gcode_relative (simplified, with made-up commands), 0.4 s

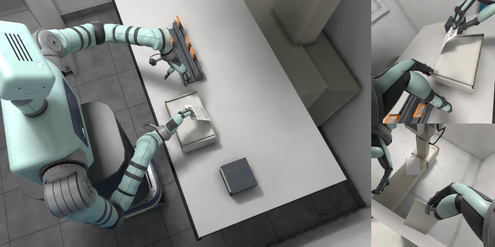R 443 -15 184, 80 34 -49, 53 0 85, 0, tips 13 34 104, 18 44 105, 3 46 105. L 447 153 158, -26 -13 -96, -81 58 14, 81, tips 12 7 104, 17 -86 105, 4 -86 106. Base. Camera 279 -446 1217, 12 35 -93, 94 -34 -1

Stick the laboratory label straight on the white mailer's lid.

T1 G91 G1 X-0.7 Y15.3 Z-2.9
T2 G91 G1 X0.1 Y0.0 Z0.0 A0.0 B0.0 C0.0 S80.6
